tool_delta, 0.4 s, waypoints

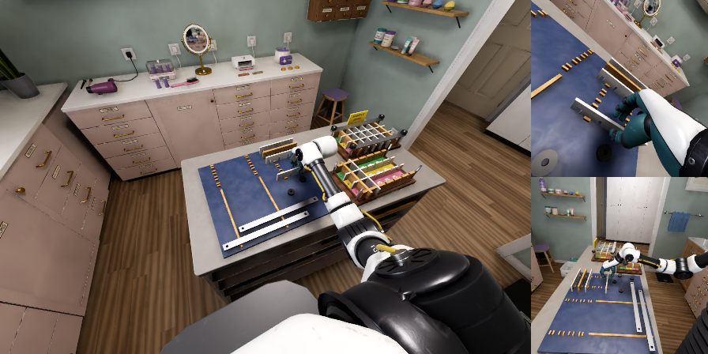R 138 611 607, -2 100 5, -41 -5 91, 22, tips 15 28 125, 24 65 126, 6 65 125, -10 40 66, -21 39 60. Base. Head -26 48. Camera 674, 0 75 67, 100 0 0

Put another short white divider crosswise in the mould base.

R500500516499500501501t500499500i500500500m500500500r500500500l500500500 B500500500
